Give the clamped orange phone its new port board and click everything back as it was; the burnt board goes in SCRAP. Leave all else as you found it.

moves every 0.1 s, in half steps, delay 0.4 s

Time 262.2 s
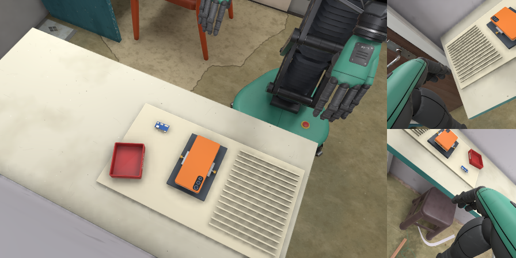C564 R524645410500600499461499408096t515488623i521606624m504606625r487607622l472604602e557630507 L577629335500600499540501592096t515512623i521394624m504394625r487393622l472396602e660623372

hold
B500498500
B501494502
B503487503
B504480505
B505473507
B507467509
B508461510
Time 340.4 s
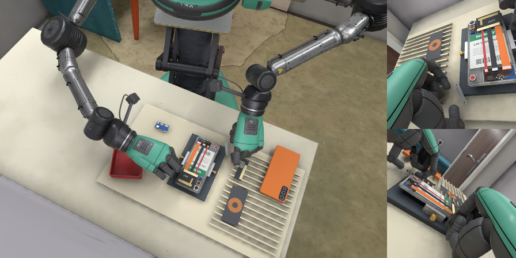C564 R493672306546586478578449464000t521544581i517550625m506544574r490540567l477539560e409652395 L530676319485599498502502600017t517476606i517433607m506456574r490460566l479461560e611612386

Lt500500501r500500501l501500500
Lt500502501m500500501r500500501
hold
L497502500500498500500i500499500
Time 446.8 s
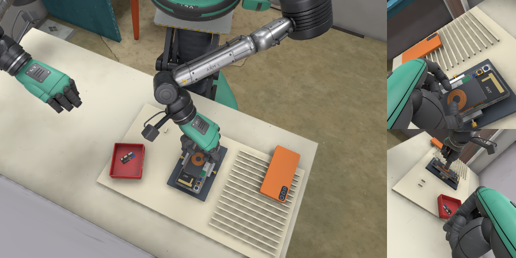C564 R431647339518598491589480458000t521544580i518547624m506544574r490540567l477539560e379632426 L507666310494599485409501542010t517470606i518435608m506457574r490460566l479461559e560597365

L636492499513502493500e597496531
L641494499513502493500e594504534
L636492499513500493500e587506538
L623494500513500493500e570508535
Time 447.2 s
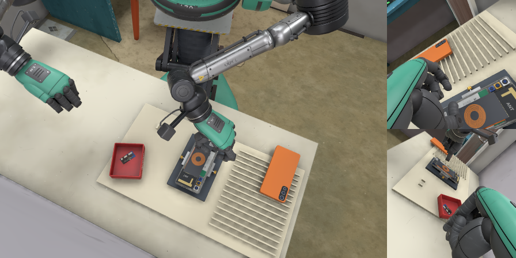C564 R431647339518598491589480458000t521544580i518547624m506544574r490540567l477539560e379632426 L522662310496599490409500542010t517470606i518435608m506457574r490460566l479461559e574595369

L603494500510500493500
L576496498509500494500
L551496498
L524498499
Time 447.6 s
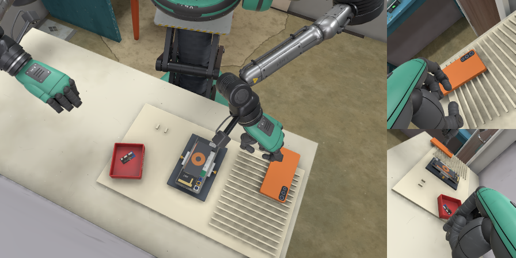C564 R431647339518598491589480458000t521544580i518547624m506544574r490540567l477539560e379632426 L550661310500600499410500543010t517470606i518435608m506457574r490460566l479461559e592596377

hold
hold
hold
hold
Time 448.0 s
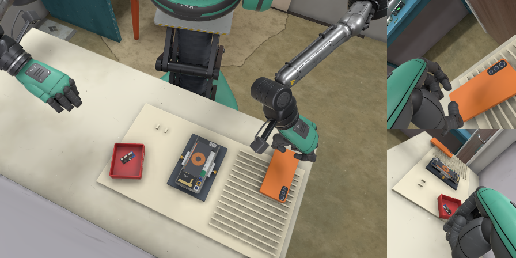C564 R431647339518598491589480458000t521544580i518547624m506544574r490540567l477539560e379632426 L565660310502600504410500543010t517470606i518435608m506457574r490460566l479461559e599598380

L501500501t500502502i499498503m500500501
Lt501509511i499488512m499498515r500501508l500501503
Lt502524518i500473517m498481539r499498529l502503517
Lt501534514i502466511m498456546r497465552l498485542
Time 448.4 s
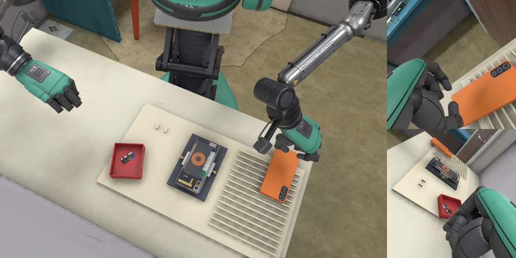C564 R431647339518598491589480458000t521544580i518547624m506544574r490540567l477539560e379632426 L565660310503600504410501543010t517470606i518435608m506457574r490460566l479461559e599598380

Lt498529506i502478503m499448532r496442545l493450543
Lt497516500i504489499m500462511r499444522l492438523
Lt497507498i503496499m500478500r501470504l494456501
Lm500488499r501484498l499480493
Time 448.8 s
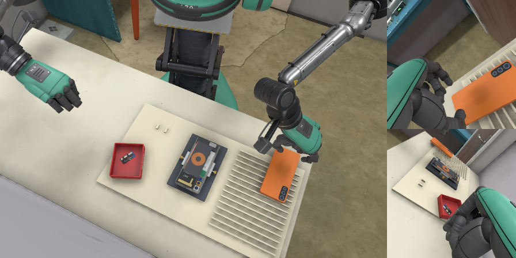C564 R431647339518598491589480458000t521544580i518547624m506544574r490540567l477539560e379632426 L565660310503600504410501543057t519494624i517406626m504438615r489455600l480463582e599598380

Ll500491496
Ll501496498
hold
Ll500499500
